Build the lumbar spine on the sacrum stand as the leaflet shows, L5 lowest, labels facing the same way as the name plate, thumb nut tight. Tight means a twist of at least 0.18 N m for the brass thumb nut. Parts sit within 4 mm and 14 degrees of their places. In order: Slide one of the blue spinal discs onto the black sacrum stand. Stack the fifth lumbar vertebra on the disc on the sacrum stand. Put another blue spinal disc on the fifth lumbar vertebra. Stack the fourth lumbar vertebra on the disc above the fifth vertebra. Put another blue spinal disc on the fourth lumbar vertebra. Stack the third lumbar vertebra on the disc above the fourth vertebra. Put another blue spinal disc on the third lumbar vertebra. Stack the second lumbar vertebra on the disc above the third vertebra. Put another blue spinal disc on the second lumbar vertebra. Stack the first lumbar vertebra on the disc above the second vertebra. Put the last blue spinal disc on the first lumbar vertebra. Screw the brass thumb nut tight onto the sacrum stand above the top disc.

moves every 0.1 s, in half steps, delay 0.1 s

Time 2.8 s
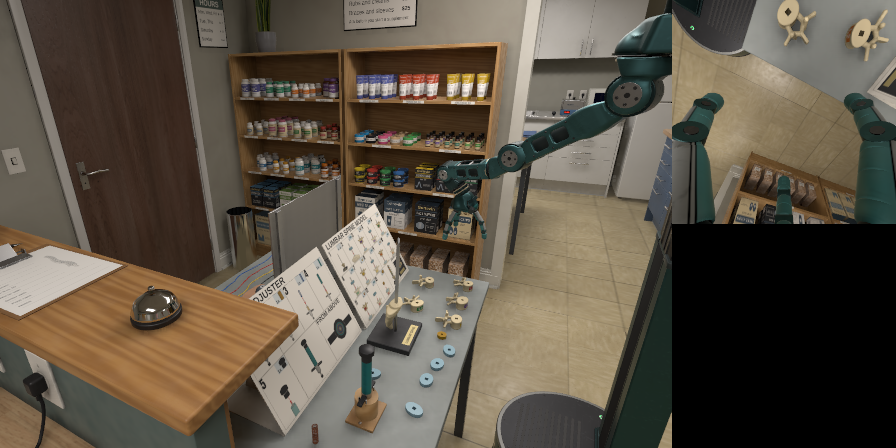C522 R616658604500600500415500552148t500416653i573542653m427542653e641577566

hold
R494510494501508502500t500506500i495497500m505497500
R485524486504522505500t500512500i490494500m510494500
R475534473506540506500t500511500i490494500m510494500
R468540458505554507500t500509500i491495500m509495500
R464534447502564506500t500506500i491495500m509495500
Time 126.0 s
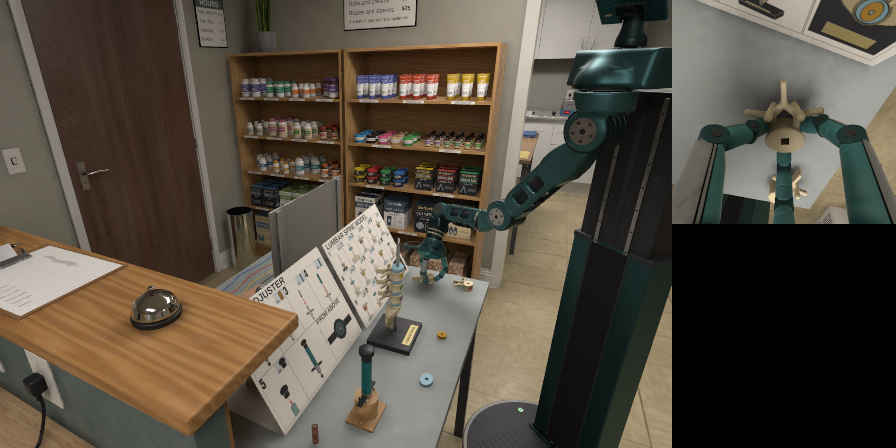C522 R580688572500600500565500576034t500474652i525514652m481511651e624612531

R500454500e500458500
R499458498e500458500
R500456500e500456500
R500456500e500456500
R500458500e501456502
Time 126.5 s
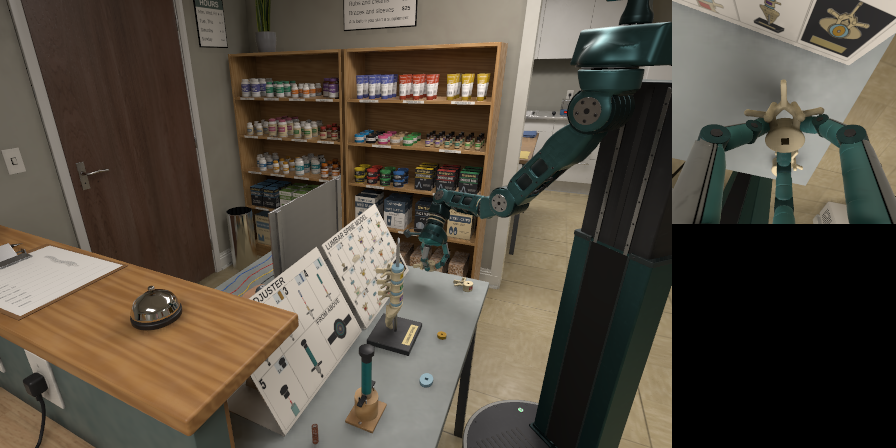C522 R580675572500600500565500576034t500474652i525514652m481511651e624601530

R500464500e499456503
R500474500e498456505
R500488500
Ri489495496
Ri489495496
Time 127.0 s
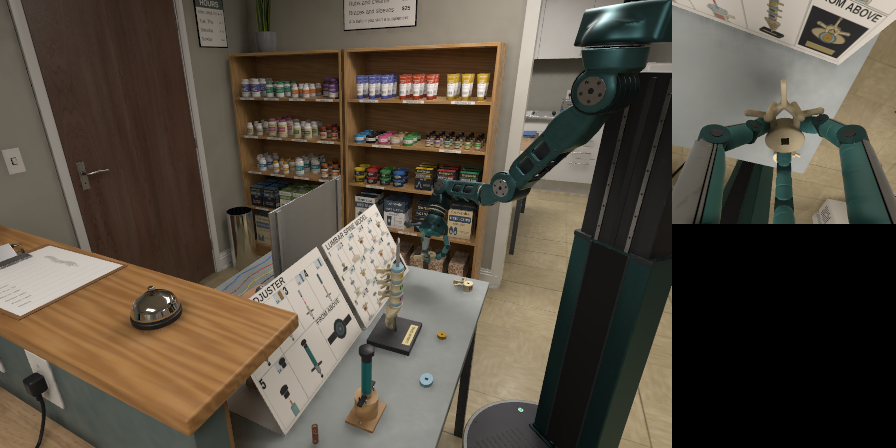C522 R580668572500600500565500576034t500474652i525514652m481511651e624591531

Ri489495496
Ri488495495
R496494495i488495495
R488480485i488495496m509495496
R477462470500502500500i489495496
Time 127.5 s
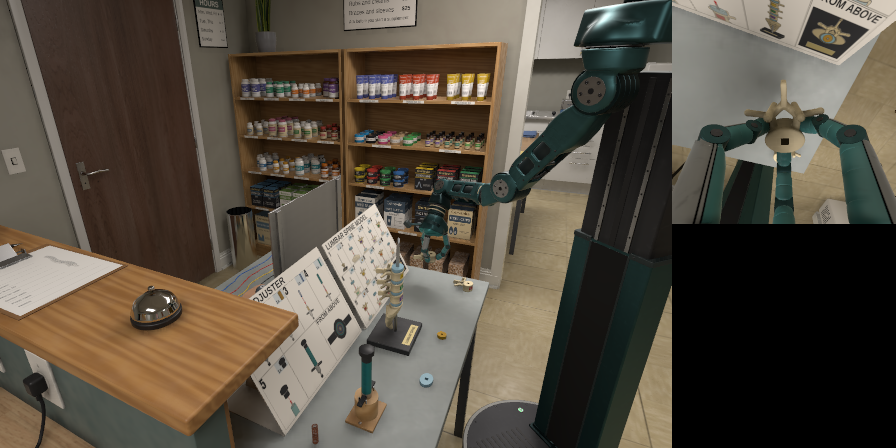C522 R579666571500600500565500576034t500474652i524514652m481511651e624592529

R464442453500504500500i489495496
R455428440500506500500i488495495m510494496
R453422434500506500500t500510497i486494495m511493495
R453422434498508501500t500511496i484493494m513492494
R454422436498508501500t500512495i483493493m514492493
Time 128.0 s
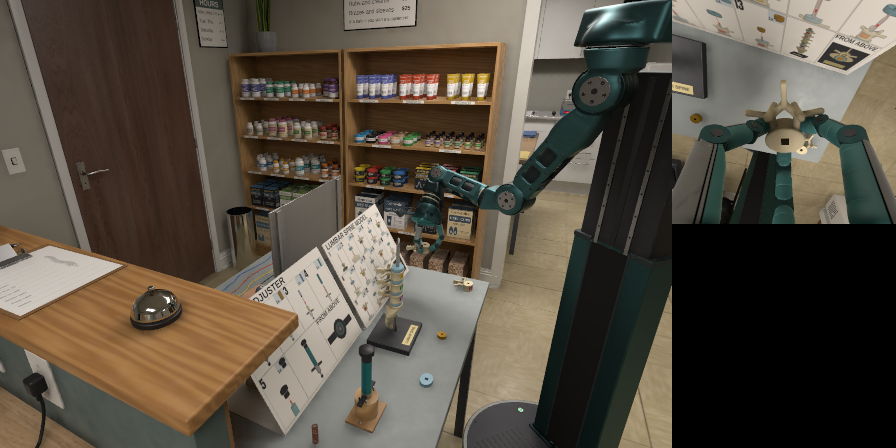C522 R568648556500600501569500572034t500474652i524514652m481511652e623597519

R454422436500508500500i483493493
R455422433500508500500i483493493
R456424431498508501500i483493493
R456424431498508501500i483493493
R456424431500508500500i483493493
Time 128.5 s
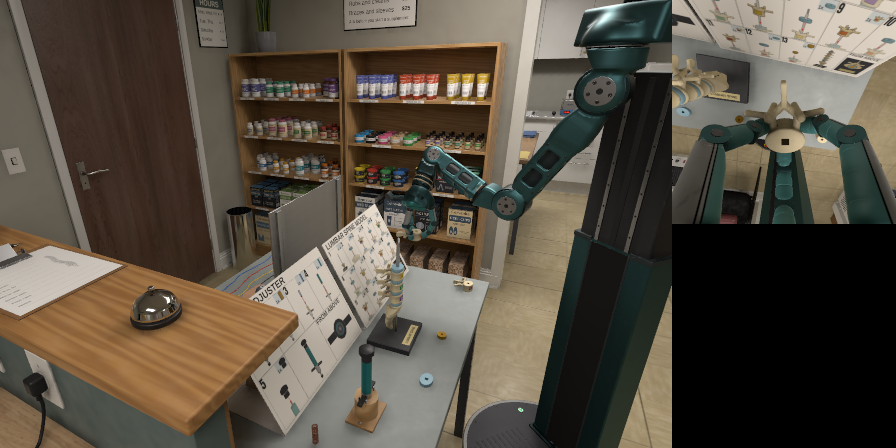C522 R557628539500600500574500567033t500474652i524514652m481511652e617597513

R455426429500508500500t500508497i486495495m511494495
R454430425498508501500t500507498i488496496m510495496
R455434423498510501500i488496496
R458440417500512500500i488497496
R460450410500512500500i488497496
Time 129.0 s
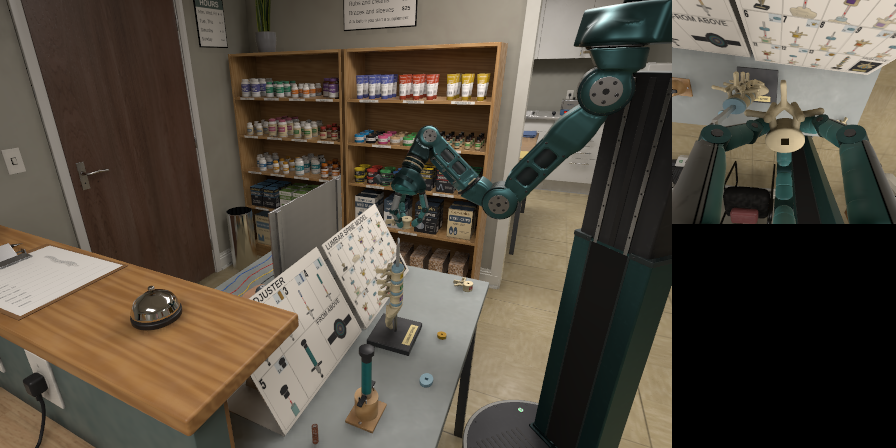C522 R546612522499600500579500561034t500474652i524514652m481511652e609594509

R461466410498512501500i488497496
R472490421498510501500i488497496
R482506436500508500500i488497496
R492514458500506500500i488497496
R496514478i488497496
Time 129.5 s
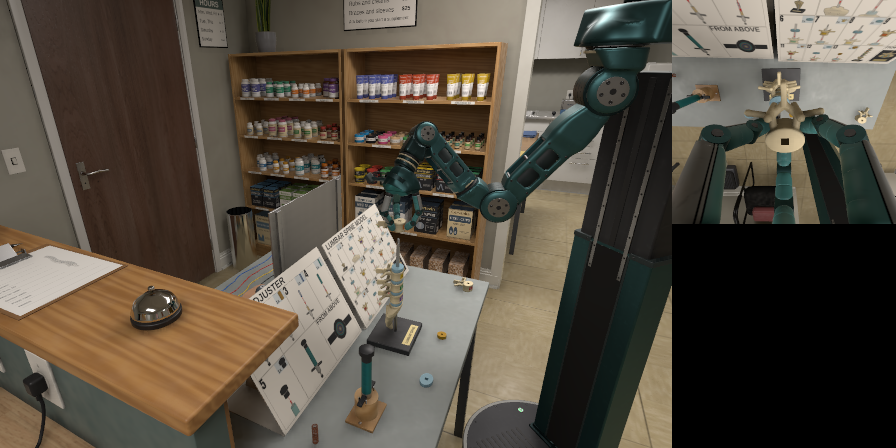C522 R538607502500600500584500554034t500474652i524514652m481511652e602592499

R499510492i488497496
Ri488497496
Ri488497496
Ri488497496
Ri488497496
R500502500i488497496m511494495
R500504500i488497496
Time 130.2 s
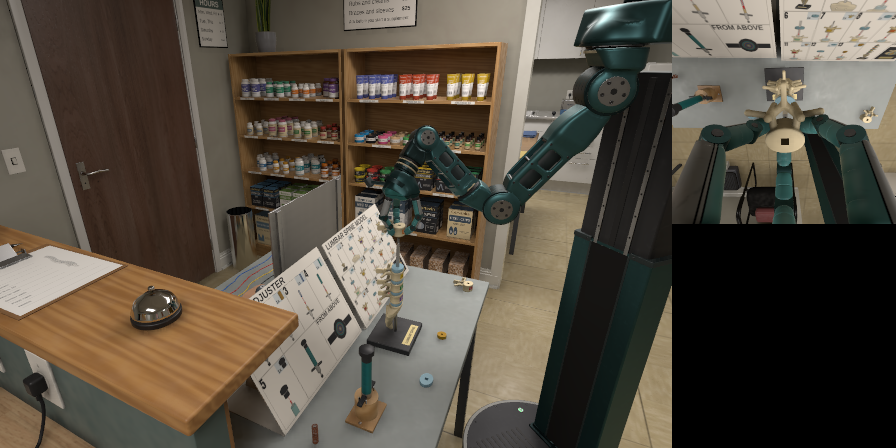C522 R538609500500600500585500553034t500474652i524514652m481511652e603593498

R500506500i488497496
R500508500i488497496
R500508500i488497496
R500508500i488498496
R500508500i488498496
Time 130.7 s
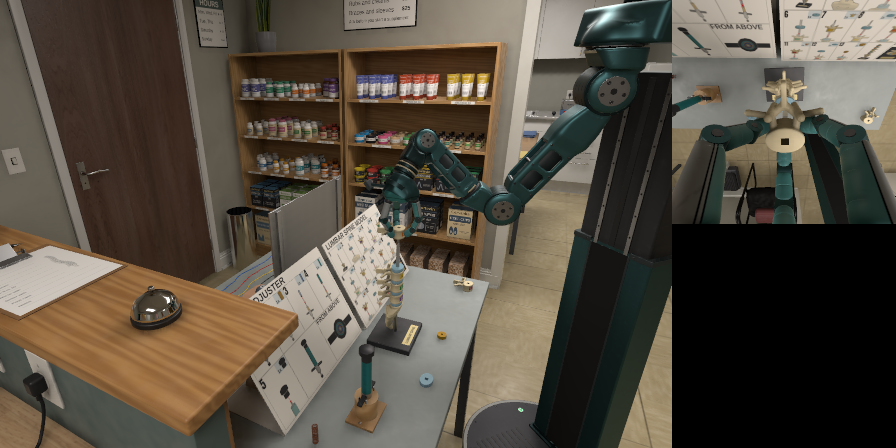C522 R538611500500600500585500553034t500474652i524514652m481511652e604594497

R500510500i488498496
R500512500i488498496
R502510499i488498496
R502506499i488498496
Ri488498496
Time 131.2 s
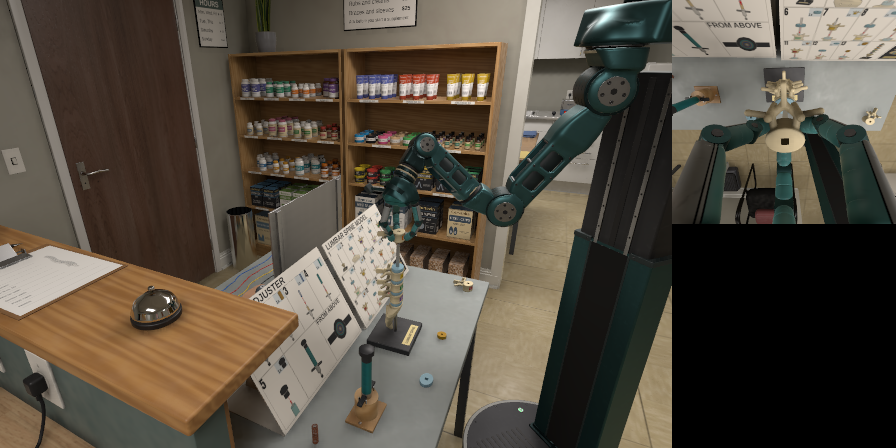C522 R538614500500600500585500553034t500474652i524514652m481511652e605595497

Ri488498496
Ri488498496
R498502501i488498496
R500510500i488498496
R500516500i488498496
R500520500i488498496
R500526500i488498496
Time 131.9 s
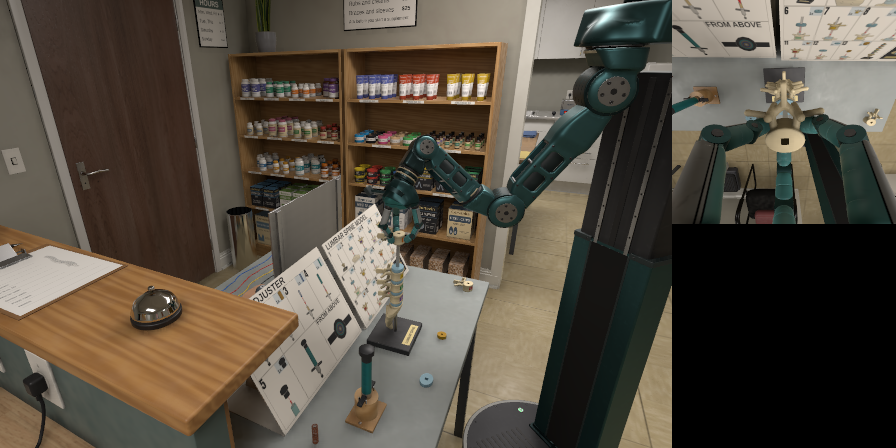C522 R538616500500600500585500553034t500474652i524514652m481511652e607596497

R502540499i488498496
R502552499i488498496
R500556500i487498496m512493495
R500554500t499509497i485497495m513492494
R502542499t499509496i485497494
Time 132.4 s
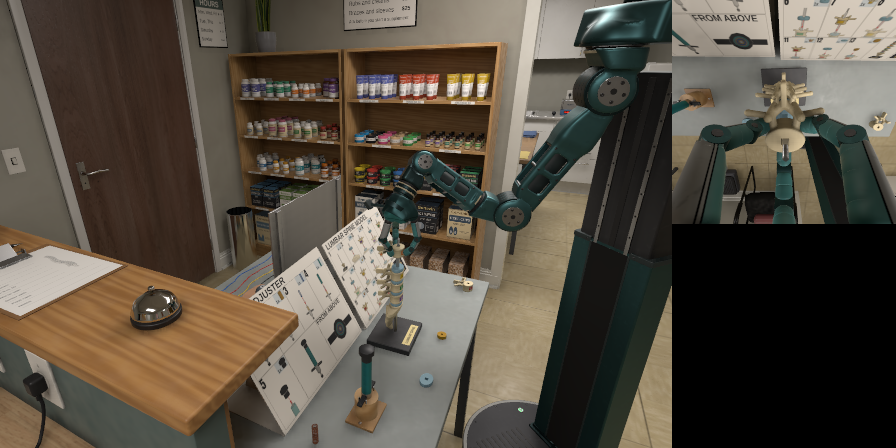C522 R538628500500600500585500553034t500474652i524514652m482511652e612598496

R502530499t499507497i488499496m511494495
R500518500t499507497i488499496
R500512500i488499496
Rt499507497i488499496
Rt499507497i488499496
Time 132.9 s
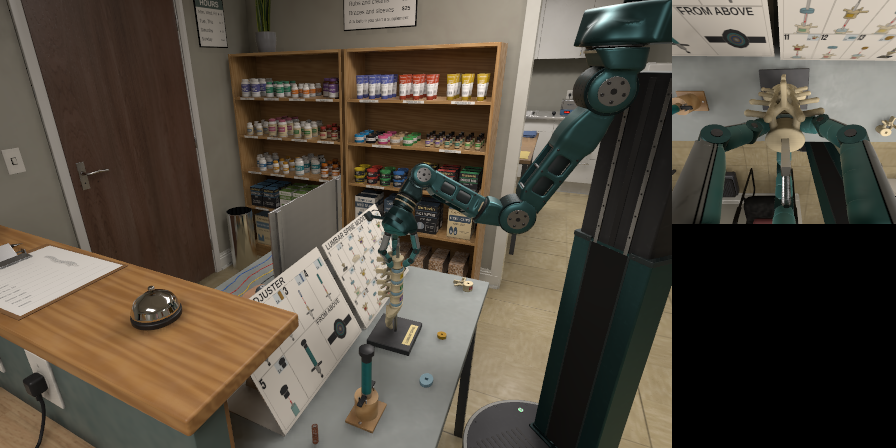C522 R538634500500600500585500553034t500474652i525514652m482511652e613599495

Ri488499496
Ri488499496
Rt500505499i492499498m508496497
Rt500501500i498500500m502499500
Rt500499500i501500500m499500500
Rt500499500i501501500m499501500
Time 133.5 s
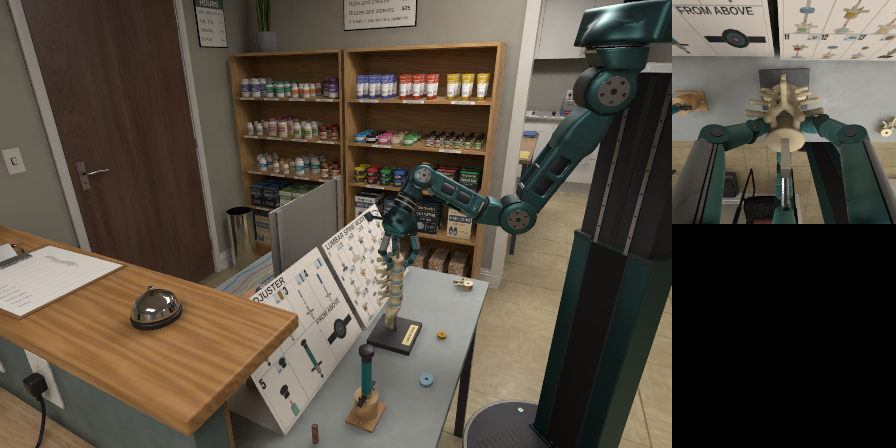C522 R538634500500600500585500553037t500472652i526515652m480511652e613599495

Rt500498500i501501500m498501500
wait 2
Rt500500499m498501500
R500492500t500500499m495503500
R500470500t500499500i499500500
R500446500
R500422500
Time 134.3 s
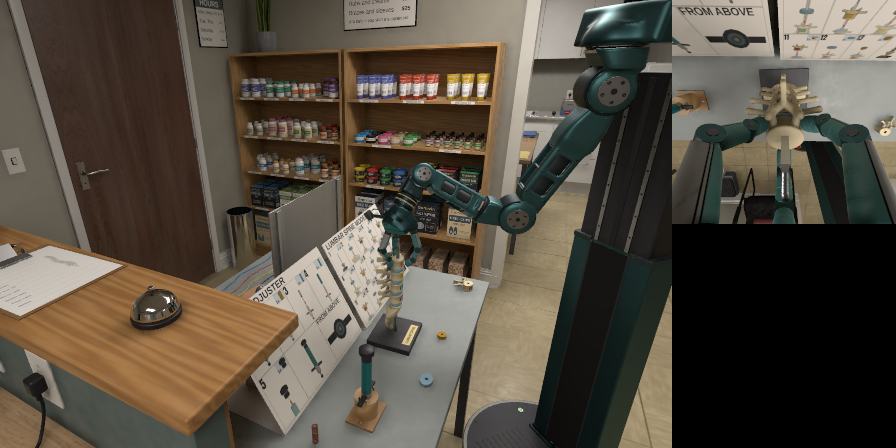C522 R538630500499600500585500553043t500470652i526515652m475515652e612598496

R500412500
R500414500
R500432500
R500462500
R500488500
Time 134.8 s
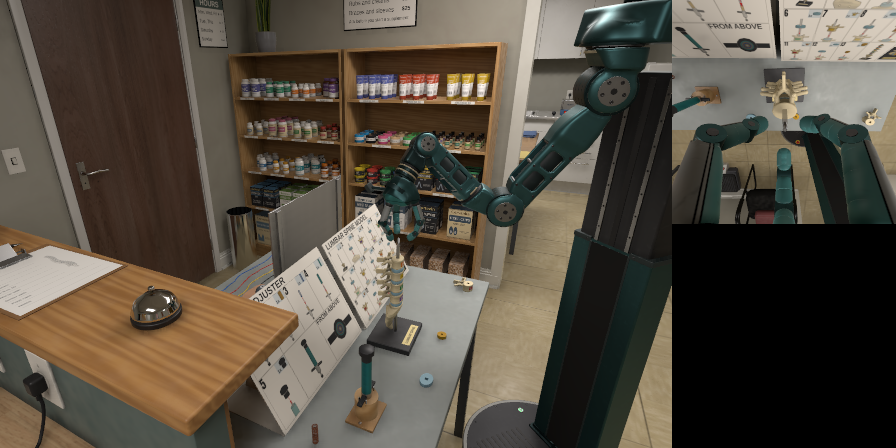C522 R538611500499600500585501553043t500470652i526515652m474515653e604594497

hold
hold
R513488489503502501500t500498500i502501500m498501500
R530480477504506501500
R547494453503508501500
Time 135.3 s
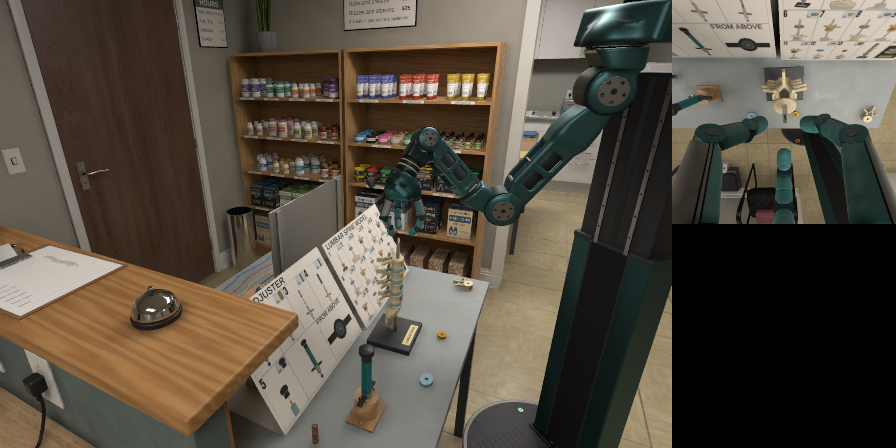C522 R541608498499600502586500552046t500468652i527516652m473516653e605594496

R553520434499506498500
R542550428497504497500
R526570431
R516586437
R510590443
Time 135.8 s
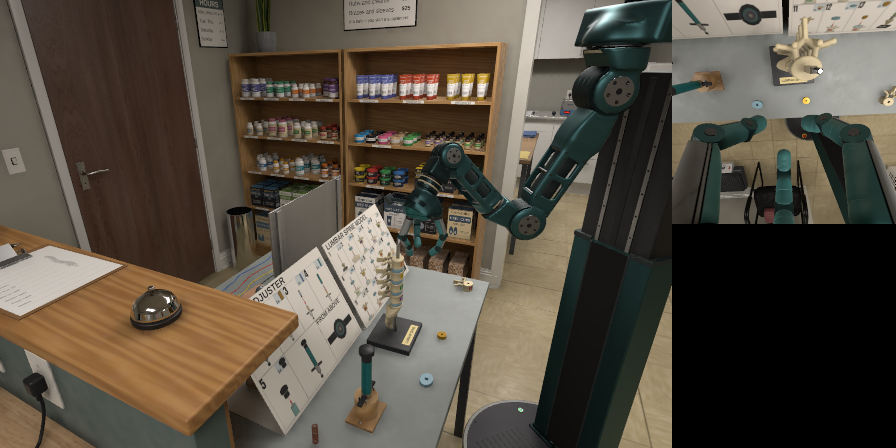C522 R550619482500600501587499549048t500468652i528516652m472516653e616601489

R506592447498498501500
R505592447
R503592450500498500500
R501594451500498500500
R500594453499496503500
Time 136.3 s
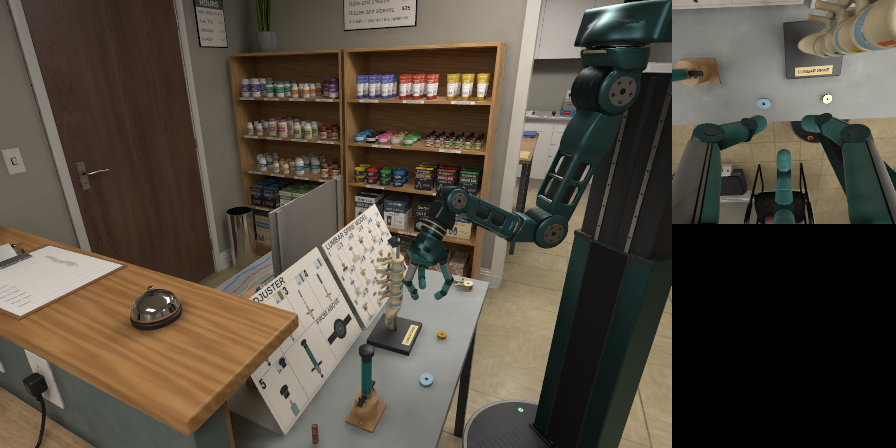C522 R551645467501600501587499550048t500468652i528516652m472516653e629605484

R499596456499496503500
R499596456
R498596458498498501500
R499598460
R497596463499498503500
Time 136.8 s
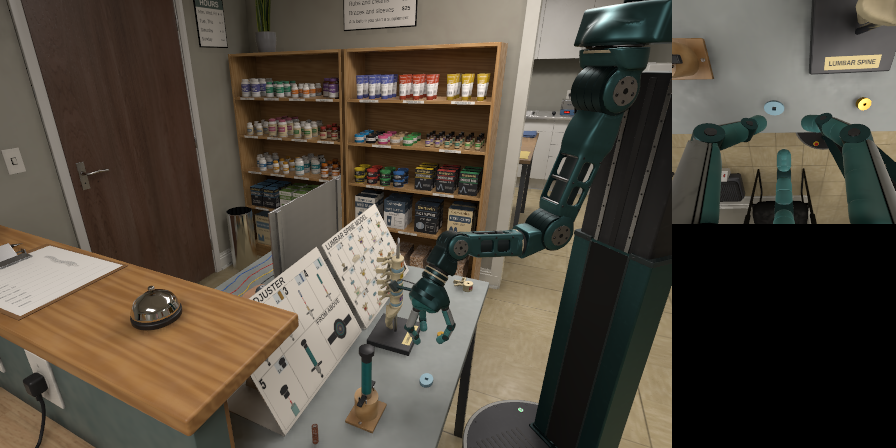C522 R551668457501600500585499552048t500468652i528516652m472516653e630605482

R497584473
R499568485
R498546494
R499530498
hold
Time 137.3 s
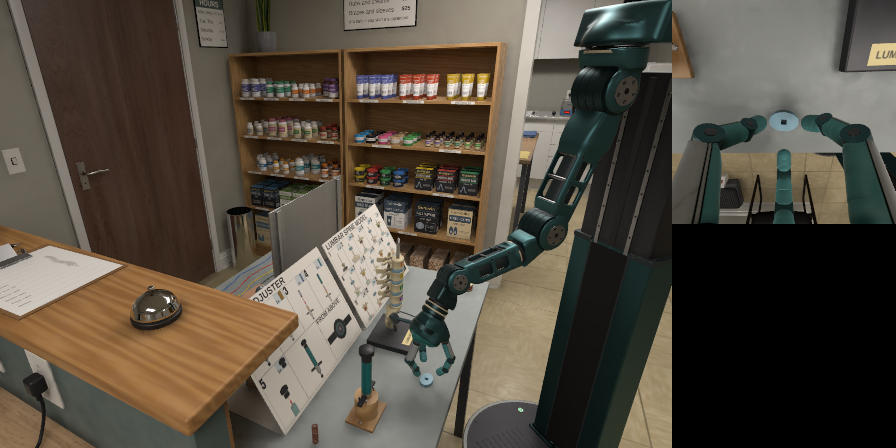C522 R550687452500600500585500553048t500468652i528516652m472516653e624603479

R500504500500498500500
hold
hold
R500514500
R500528500
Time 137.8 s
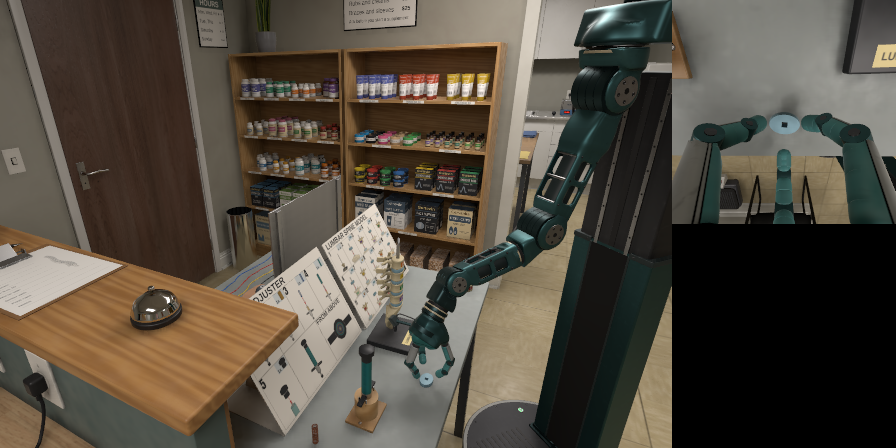C522 R550688452500600500585500553048t500468652i528516652m472516653e623603479

R500534500
R497530499
R500524500
R500516500
R503510501
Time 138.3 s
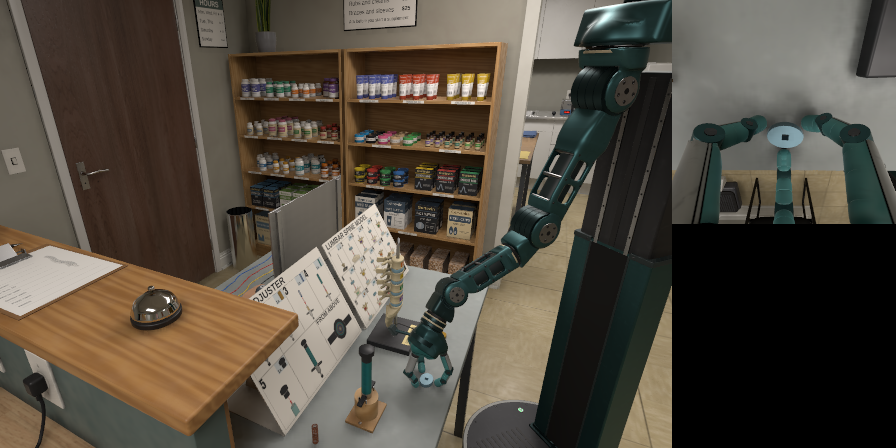C522 R550695452500600500584500553047t500468652i528516652m472516652e618601477

hold
Rt500504501i497498501m504498501
hold
Rt500504500m504498500
Rt500506500i495497500m505497500
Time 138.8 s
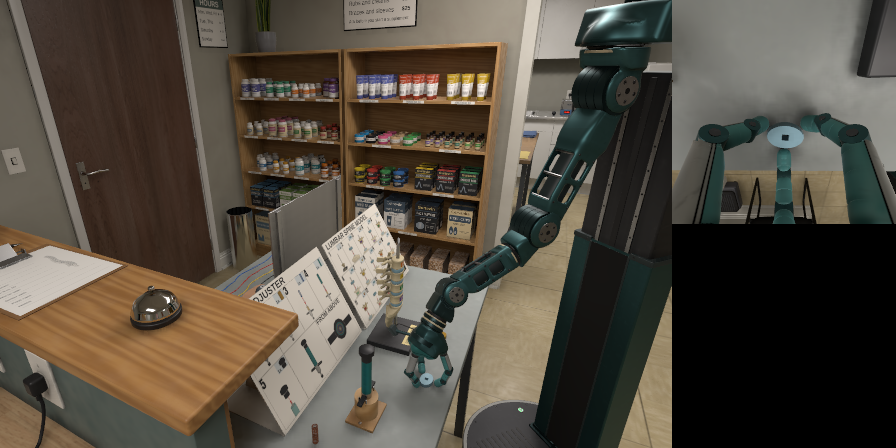C522 R550695452500600500585500553044t500471653i527516653m473516653e618601477

Rt500506500i495497500m505497500
Rt500505500m505497500
R502508499t500506500i495497500m505497500
Rt500502499i498499499m502499499
Rt500504498i494496498m506497498
Rt500507497i490494496m510494496
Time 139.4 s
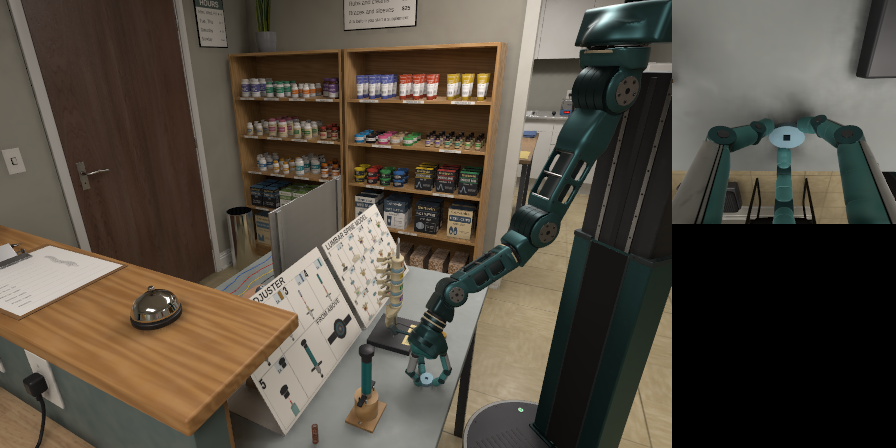C522 R550695452500600500585500553034t500478652i523513652m477513652e618601477

Rt500509496i488493495m512493495
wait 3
R503498501t500507497i489494496
R502488499
R500464500
R501438502
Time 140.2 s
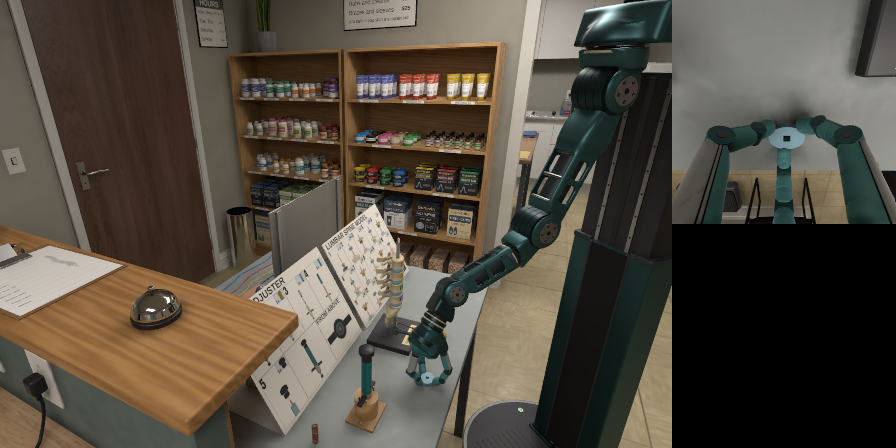C522 R550693452500600500585500553032t500479652i522513652m477513652e621602478

R504414511500502500500
R505402520500504500500
R506398528
R506400534500502500500
R507402538502502499500
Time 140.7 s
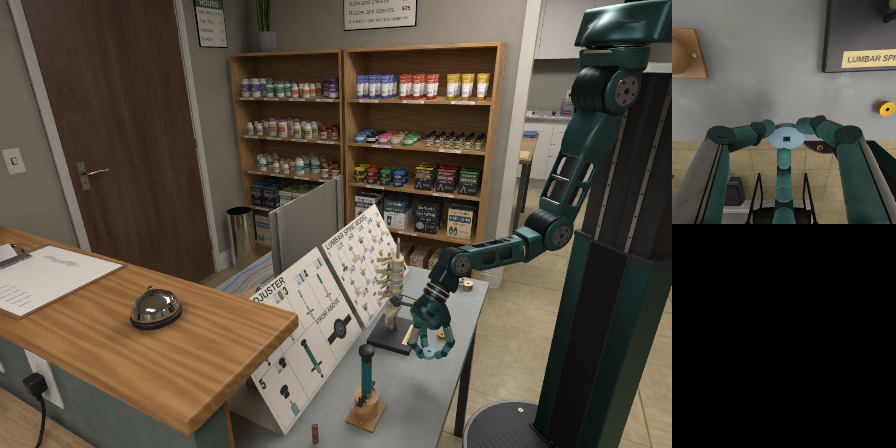C522 R551670457499600500585501552032t500479652i522513652m477513652e631606482

R506402540501504497500
R505402543
R504402547
R503404550502502499500i489495495m512494495
R501404551i488495495
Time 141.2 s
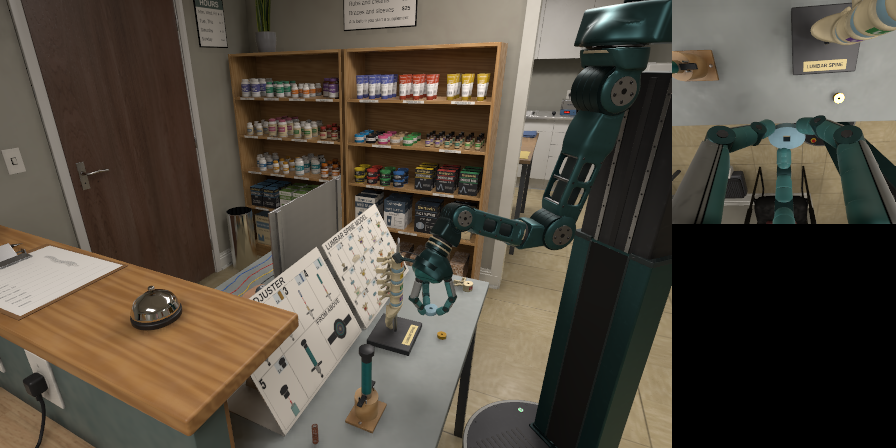C522 R553645468499600500587501550032t500479652i522513652m477513652e631606485

R499406551i488495495
R498406554499500498500i489495495
R491410558i489495495
R484412563i489495496m512494496
R473420567501496497500i489495496m512494496
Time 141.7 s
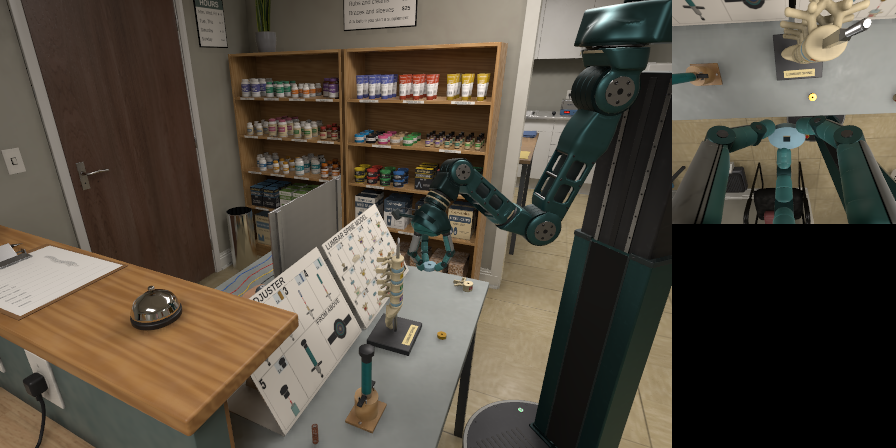C522 R553621482499600500587501549032t500479652i522513652m477513652e620602489

R463432568502494499500i489495495m512494495
R454458561502492499500t500506498i490496496m511495496
R451482547502492499500i490496497m511495496
R462496531499494498500t500504499i492498498m509496497
R476500517500496500500i492498497
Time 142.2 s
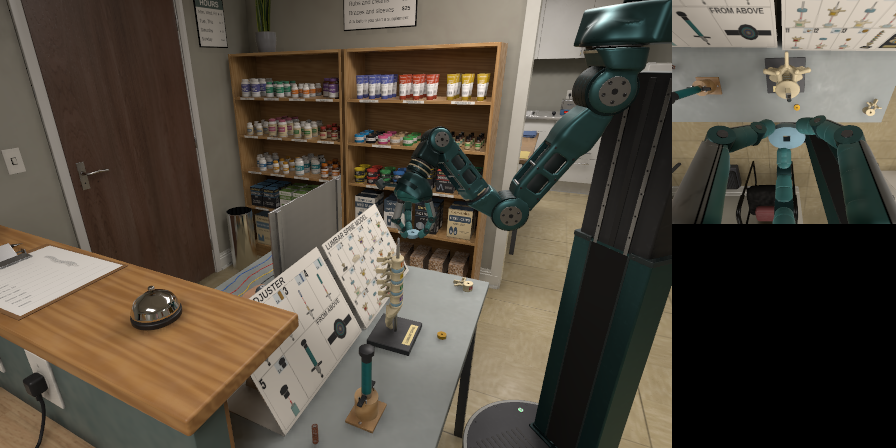C522 R543609497500600501584500554032t500479652i522513652m477513652e605595496

R487502507t500505498i491497497m509496497
R496500501i491497497m509496497
Ri491498497m509496497
Ri491498497m509496496
R498502501i491498497m509496496
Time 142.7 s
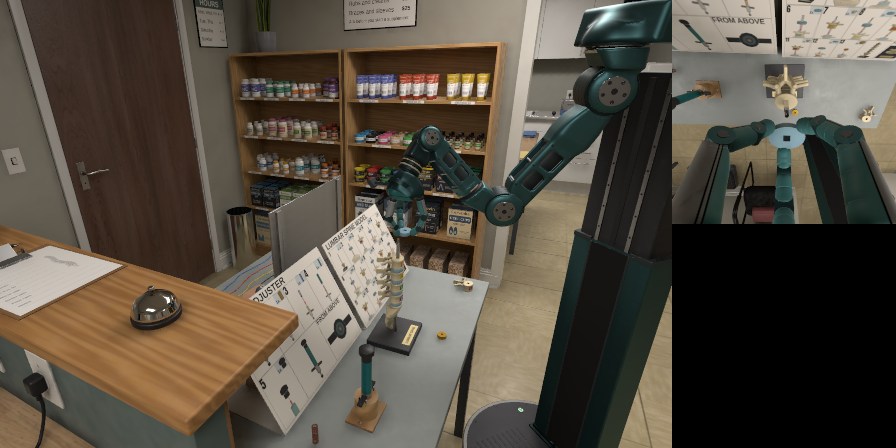C522 R540609498500600501583500555032t500479652i522513652m477513652e604594497

R489504506i491498497m509496496
R482508509i491498497m509496497
R482512509i491498497m509496497
R487514507i491498497m509496497
R493512505i491498497m510496497
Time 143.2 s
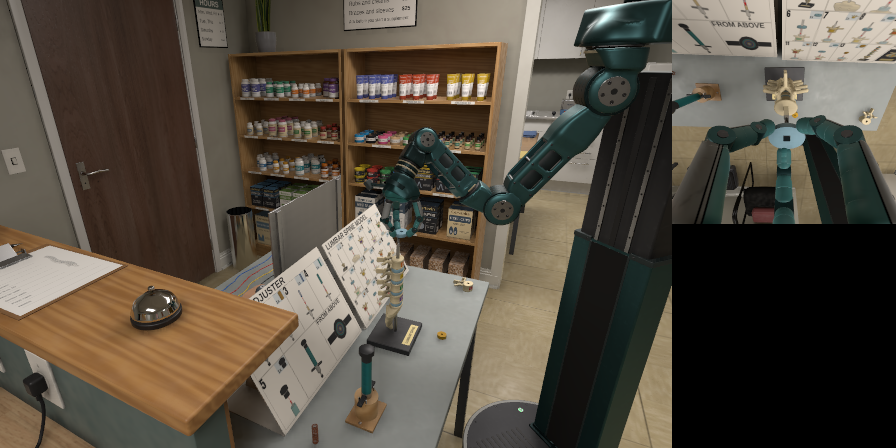C522 R537611500500600501583500555032t500479652i522513652m477513652e603593497

R499512503i491498497m510496497
R500510500t500504498i491498497m510496496
R500510500i491498497m510496496
R500510500i491498497m510496496
R500510500i491498497m509496497
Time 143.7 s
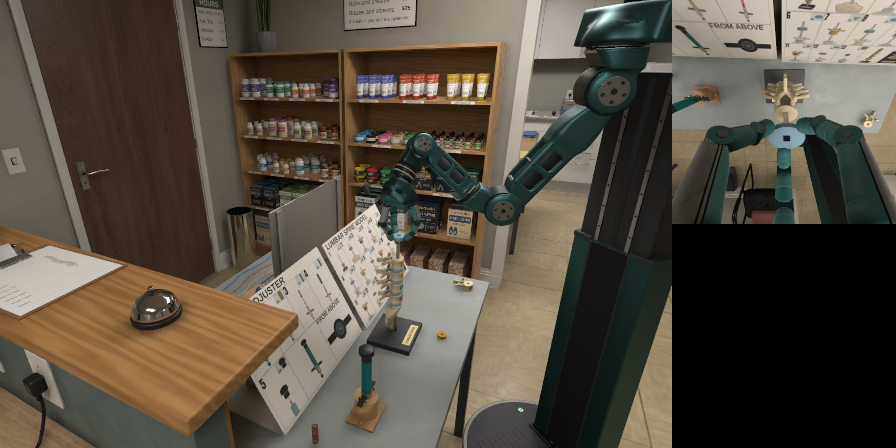C522 R537614500500600501583500555033t500478652i522513652m477513652e604594497

R500508500i491498497m510496497
Ri491498497m510496497
Ri491498497m510496496
Ri491498497m510496496
Ri491498497m510496496
R500508500i491498497m510496496
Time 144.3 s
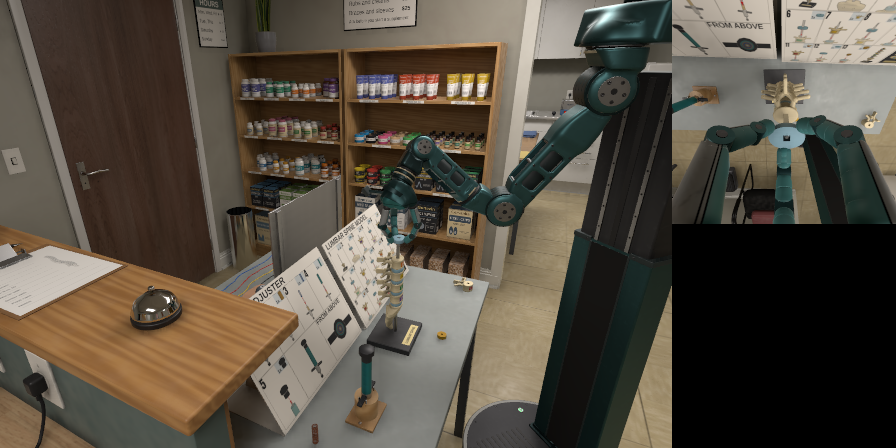C522 R537615500500600501583500555033t500478652i522513652m477513652e605594497

R500516500i491498497m510496496
R502522499i491498497m510495496
R500524500i490498497m510495496
R500536500i490498497m510495496
R502548499i490498497m511495496
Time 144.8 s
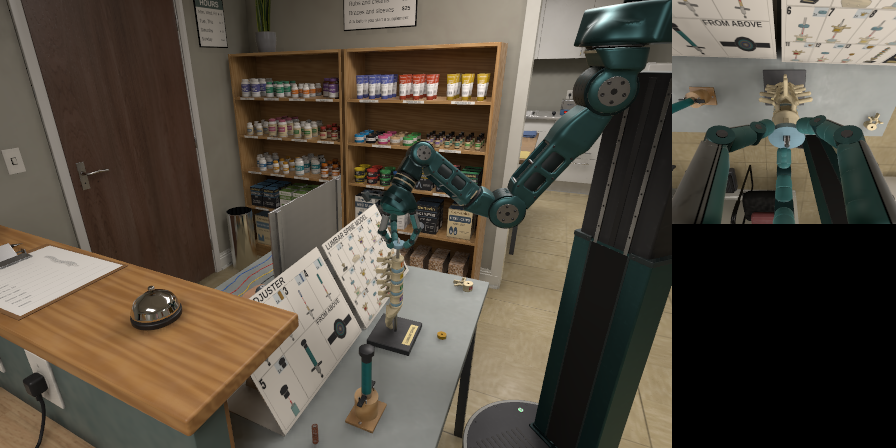C522 R537621500500600501583500555033t500478652i522513652m477513652e607596496

R502542499i490497497m511495496
R502528499t500506498i489497496m511495495
R502516499i488496495m512495495
R500512500i488497495m512495495
Rt500507497i488496495m512494495
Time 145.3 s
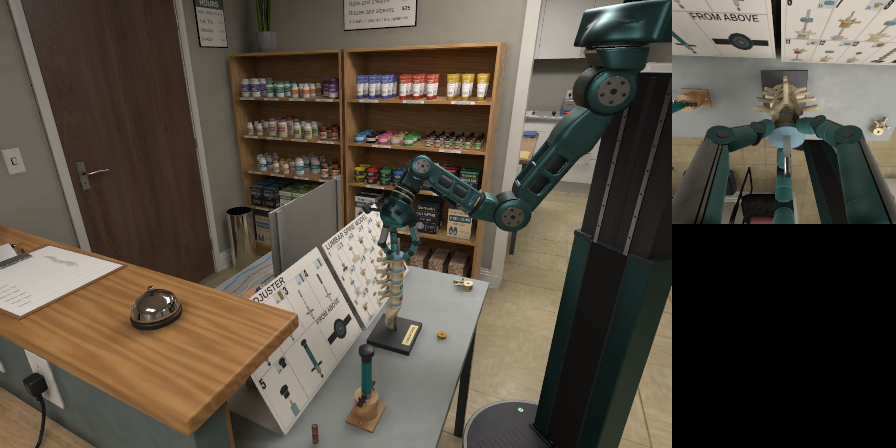C522 R537628500500600501583500555032t500478652i522513652m478513652e610598496

Rt500506498i489497496m510495496
Ri488497496m511495496
Rt500507498i488496496m512494496
Rt500505498i491497497m509496497
Rt500502499i497499499m503499499
Rt500499500i501500500m499500500
Rt500499500
Rt500498500i501501500m499501500
Rt500497500i502501500m498501500
Rt500493500i504503500m496503500
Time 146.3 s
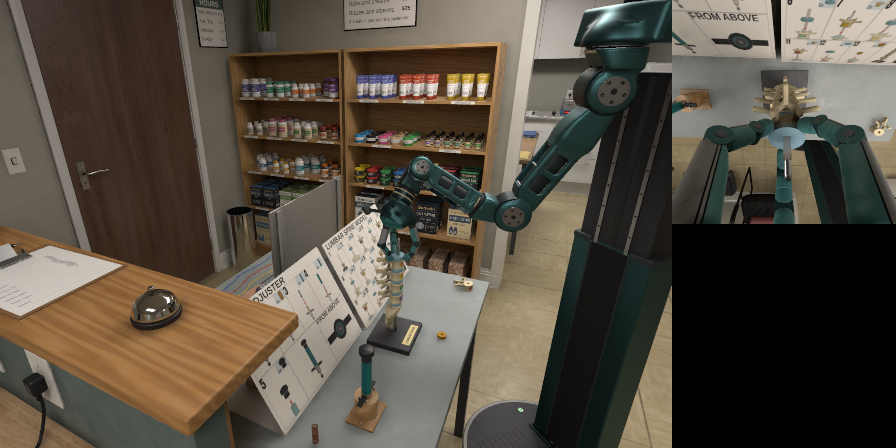C522 R537629500500600501583500555036t500477652i524514652m476514652e610598496

Rt500493500i504503500
Ri502501500m499501500
hold
R500496500
R500480500
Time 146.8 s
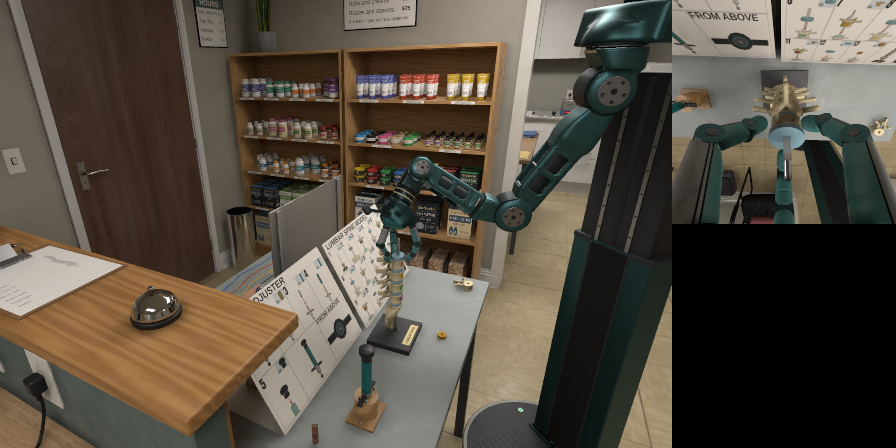C522 R537629500500600501583500555046t500469652i528516652m473516652e610598496

R500462500
R500442500
R500432500
R500434500
R500444500
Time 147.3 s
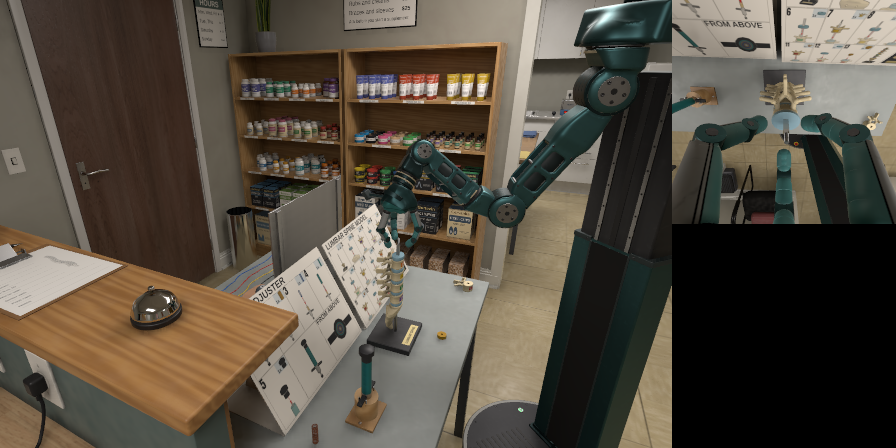C522 R537615500499600501583500555046t500469652i527516652m473516652e605594497

R500466500
hold
hold
R500500500
R501496502t500499500i501500500m499500500
R506486517498504501500
